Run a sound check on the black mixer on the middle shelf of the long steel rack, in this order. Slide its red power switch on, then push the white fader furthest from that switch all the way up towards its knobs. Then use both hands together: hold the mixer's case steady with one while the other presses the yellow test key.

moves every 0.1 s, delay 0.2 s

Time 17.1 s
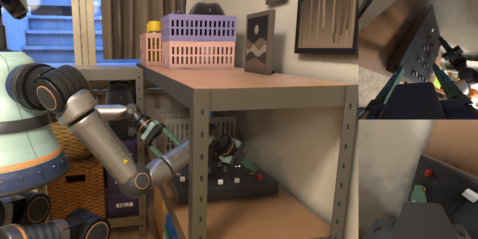C511 R566597522570562537447579468000e472580456 L498590538571560462553420472079e384551552

R501492500
R500485500
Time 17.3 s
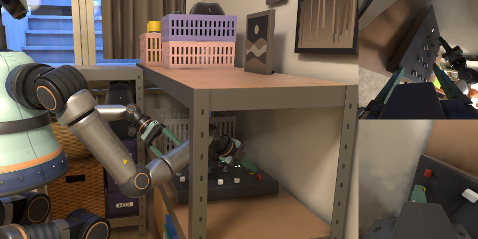C511 R566597522570562537447579468000e472580456 L498590538571560462553420472079e384551552

R500483500
R501488500
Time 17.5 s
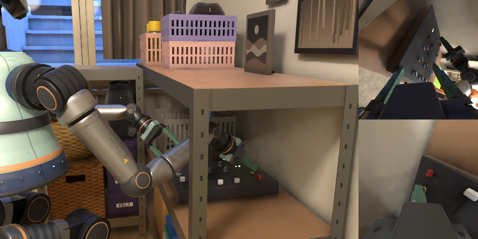C511 R566595522569562536447578468000e472580456 L498590538570560462553420472079e384551552

hold
hold
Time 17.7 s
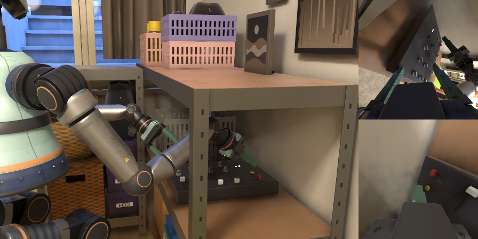C511 R566591522569562537447578468000e473579456 L498590538570560462553420472079e384551552

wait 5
R486498494498502498500 L498498500
R471494488496505496540 L495488502
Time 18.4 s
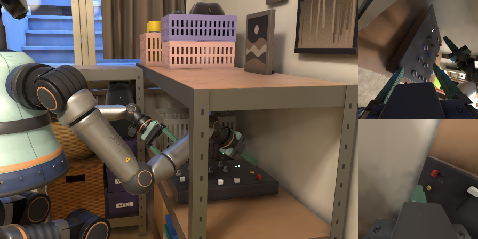C511 R566590522569562537447578468000e474579457 L498590538570560462553420472079e384551552

R461489485496507494540e476515487 L487480507
R458486485495507494540 L479478511
